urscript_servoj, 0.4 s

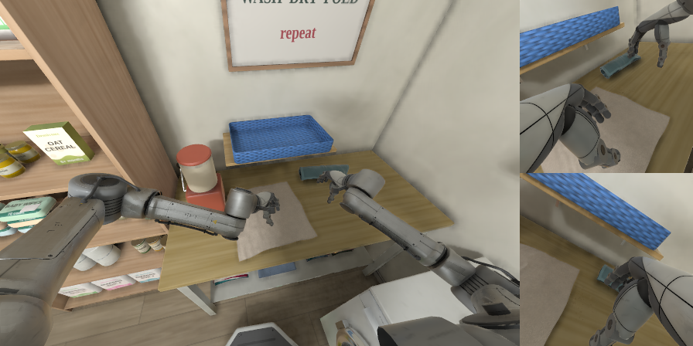R joints 9 51 -22 118 24 -61 47, 599 -361 173, 14 10 -98, 99 -3 14, 89, tips 10 -1 134, 25 104 136, 6 106 135, -11 106 131. L joints 67 31 -97 114 20 -52 107, 511 -117 161, -15 -32 -94, -92 40 2, 55, tips 13 -15 134, 25 -86 136, 7 -87 135, -11 -87 132. Torso joints 913. Base. Camera 137 -13 757, 72 -9 -69, -13 -99 0
servoj([0.1545, 0.8932, -0.3889, 2.0567, 0.4276, -1.0643, 0.8147]) # right
rq_move(35) # right
set_thumb([0.010, -0.001, 0.134]) # right
set_index([0.025, 0.104, 0.136]) # right
set_middle([0.006, 0.106, 0.135]) # right
set_ring([-0.011, 0.106, 0.131]) # right
servoj([1.1780, 0.5387, -1.6888, 1.9812, 0.3474, -0.9128, 1.8615]) # left
rq_move(120) # left
set_thumb([0.013, -0.015, 0.134]) # left
set_index([0.025, -0.086, 0.136]) # left
set_middle([0.007, -0.087, 0.135]) # left
set_ring([-0.011, -0.087, 0.132]) # left
set_torso([0.913])
set_base([0.000, 0.000, 0.0000])

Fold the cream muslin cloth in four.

servoj([0.3372, 0.7717, -0.5773, 1.9027, 0.4149, -1.1298, 0.7335]) # right
rq_move(108) # right
set_thumb([0.013, 0.015, 0.134]) # right
set_index([0.025, 0.087, 0.136]) # right
set_middle([0.006, 0.088, 0.135]) # right
set_ring([-0.011, 0.088, 0.131]) # right
servoj([1.0959, 0.5689, -1.7499, 1.9722, 0.2713, -1.1486, 1.9769]) # left
set_middle([0.007, -0.086, 0.135]) # left
set_base([0.000, 0.000, 0.0001])
